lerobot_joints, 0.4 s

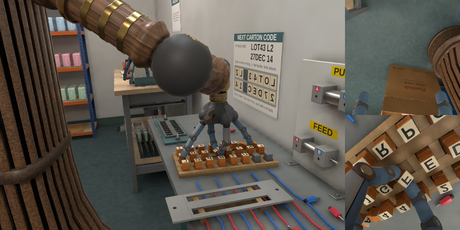R joints 30 59 -103 101 57 -85 -32, 564 -10 871, 0 -1 -100, -31 95 -1, 16, tips 0 -18 179, 131 0 169, -1 18 179, -131 0 169. L joints 107 119 -142 114 106 -34 143, 211 744 1023, 0 0 -100, 93 -38 0, 195, tips 0 110 179, 110 0 179, 0 -110 179, -110 0 179. Torso joints 477. Base. Camera 413 -862 1271, -1 96 -30, 100 -1 -5
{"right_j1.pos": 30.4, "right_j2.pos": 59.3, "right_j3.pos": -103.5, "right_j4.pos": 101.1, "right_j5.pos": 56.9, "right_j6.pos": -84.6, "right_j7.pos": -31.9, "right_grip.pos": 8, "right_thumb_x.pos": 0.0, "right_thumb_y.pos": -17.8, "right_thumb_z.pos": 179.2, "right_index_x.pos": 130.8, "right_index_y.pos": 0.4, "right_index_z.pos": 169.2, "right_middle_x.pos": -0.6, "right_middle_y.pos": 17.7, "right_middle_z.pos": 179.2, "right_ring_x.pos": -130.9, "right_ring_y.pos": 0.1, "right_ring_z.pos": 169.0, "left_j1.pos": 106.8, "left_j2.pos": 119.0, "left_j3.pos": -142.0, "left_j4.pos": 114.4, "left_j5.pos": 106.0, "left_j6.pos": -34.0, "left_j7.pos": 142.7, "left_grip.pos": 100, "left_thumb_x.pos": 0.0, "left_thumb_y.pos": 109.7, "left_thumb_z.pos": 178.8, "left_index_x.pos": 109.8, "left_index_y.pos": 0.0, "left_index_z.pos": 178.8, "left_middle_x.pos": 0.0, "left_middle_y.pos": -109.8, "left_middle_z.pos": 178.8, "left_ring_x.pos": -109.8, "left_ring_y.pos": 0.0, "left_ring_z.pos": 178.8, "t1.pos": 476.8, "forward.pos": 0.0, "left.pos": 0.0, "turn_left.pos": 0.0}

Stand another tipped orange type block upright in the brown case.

{"right_j1.pos": 30.0, "right_j2.pos": 59.4, "right_j3.pos": -102.8, "right_j4.pos": 100.3, "right_j5.pos": 57.2, "right_j6.pos": -84.7, "right_j7.pos": -32.0, "right_grip.pos": 0, "right_thumb_x.pos": 0.0, "right_thumb_y.pos": -13.3, "right_thumb_z.pos": 176.7, "right_index_x.pos": 130.1, "right_index_y.pos": 0.4, "right_index_z.pos": 169.4, "right_middle_x.pos": -1.1, "right_middle_y.pos": 11.6, "right_middle_z.pos": 176.1, "right_ring_x.pos": -130.7, "right_ring_y.pos": 0.1, "right_ring_z.pos": 169.0, "left_j1.pos": 106.8, "left_j2.pos": 119.0, "left_j3.pos": -142.0, "left_j4.pos": 114.4, "left_j5.pos": 106.0, "left_j6.pos": -34.0, "left_j7.pos": 142.7, "left_grip.pos": 100, "left_thumb_x.pos": 0.0, "left_thumb_y.pos": 109.8, "left_thumb_z.pos": 178.8, "left_index_x.pos": 109.8, "left_index_y.pos": 0.0, "left_index_z.pos": 178.8, "left_middle_x.pos": 0.0, "left_middle_y.pos": -109.8, "left_middle_z.pos": 178.8, "left_ring_x.pos": -109.8, "left_ring_y.pos": 0.0, "left_ring_z.pos": 178.8, "t1.pos": 476.8, "forward.pos": 0.0, "left.pos": 0.0, "turn_left.pos": 0.0}
